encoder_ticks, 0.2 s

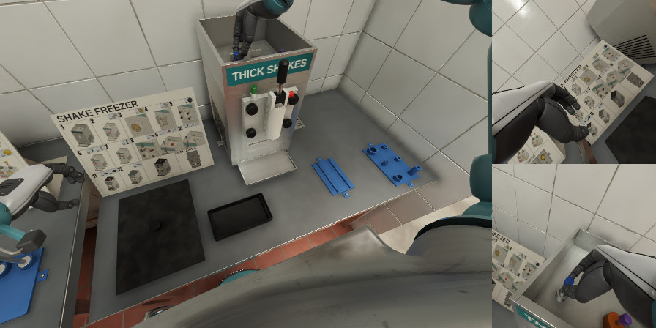R joints 126 43 -113 90 95 -48 54, 611 -180 1121, 0 35 -94, 100 1 0, 5, tips 16 32 124, 16 59 125, 7 45 62. L joints 32 80 -40 140 25 -53 64, 449 278 969, 31 -5 -95, -94 16 -31, 36, tips 16 -21 124, 24 -72 125, 6 -72 125. Torso joints 299. Base. Camera 138 -25 1343, 53 -20 -82, -35 -94 0
3479,2543,763,3071,3131,1502,2665,5,16,32,124,16,59,125,7,45,62,2413,2960,1591,3643,2334,1441,2772,36,16,-21,124,24,-72,125,6,-72,125,299,0,0,2048

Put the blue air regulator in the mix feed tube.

3477,2542,763,3071,3131,1501,2665,0,17,40,122,17,51,123,7,45,62,2413,2959,1591,3643,2334,1440,2771,36,16,-21,124,24,-72,125,6,-72,125,299,0,0,2048
